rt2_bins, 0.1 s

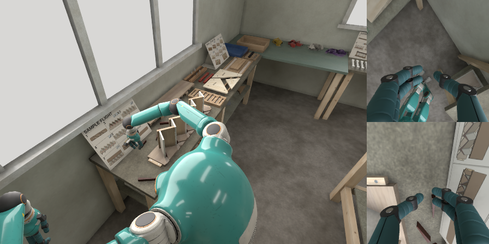R 574 -229 61, 3 -12 -99, 100 7 2, 16, tips 0 -17 145, 12 16 147, -12 16 147. L 447 405 236, -1 1 -100, 76 -65 -1, 21, tips 0 20 146, 12 -19 147, -12 -18 146. Base. Camera -167 390 1064, 40 -65 -65, -85 -52 -1

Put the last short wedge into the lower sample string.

0 133 117 128 128 130 123 222 128 128 128 128 128 128 128 128 128 128 128 128 128 128 128 213 128 128 128 128 128 128 128 128 128 128 128 128
